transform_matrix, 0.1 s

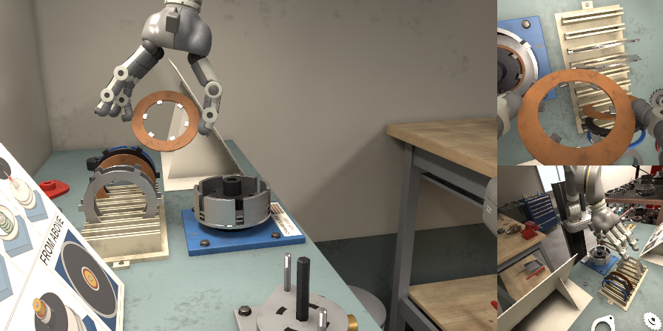R 682 -69 200, 16 22 -96, 97 14 19, 108, tips 0 -70 176, 30 95 177, 0 62 178, -30 95 177. Base. Camera 424 640 332, 16 -95 -29, -99 -16 -2
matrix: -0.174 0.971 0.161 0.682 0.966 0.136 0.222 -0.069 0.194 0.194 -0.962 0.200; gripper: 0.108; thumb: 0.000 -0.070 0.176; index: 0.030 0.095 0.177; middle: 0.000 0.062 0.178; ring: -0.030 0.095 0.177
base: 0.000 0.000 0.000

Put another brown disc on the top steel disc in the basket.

matrix: -0.134 0.980 0.148 0.654 0.927 0.071 0.368 -0.069 0.350 0.187 -0.918 0.199; gripper: 0.093; thumb: 0.000 -0.058 0.177; middle: 0.000 0.045 0.178; ring: -0.030 0.094 0.177
base: 0.000 0.000 0.001
